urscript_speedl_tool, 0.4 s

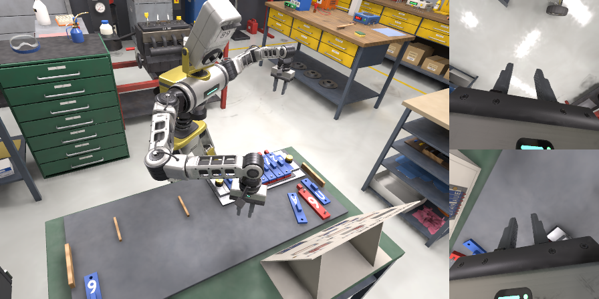R 119 750 590, -1 100 -2, -98 0 18, 26. L 337 676 1345, 0 100 0, -79 0 62, 40. Base. Camera 860, 4 63 77, 100 -7 0

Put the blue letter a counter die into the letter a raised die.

speedl(in_tool([0.086, -0.037, 0.013, -0.01, -0.06, 0.21]), a=5) # right
rq_move(194) # right
speedl(in_tool([0.000, 0.000, 0.000, 0.00, 0.00, 0.00]), a=5) # left
rq_move(162) # left
set_base([0.000, 0.000, 0.000])
